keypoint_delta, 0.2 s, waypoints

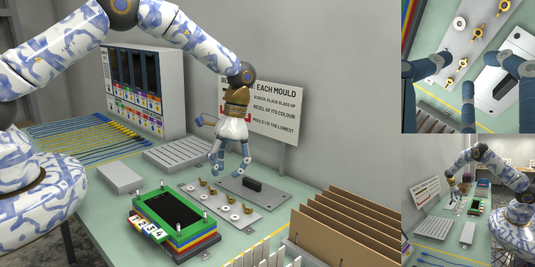R 54 384 736, -18 97 -15, 74 23 63, 44, tips 0 -30 146, 26 15 146, -26 15 146. Base. Camera 473, -1 35 94, 100 2 0

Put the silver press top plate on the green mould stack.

R535513513520513517528497526t500500500i500500500m500500500 B500500500
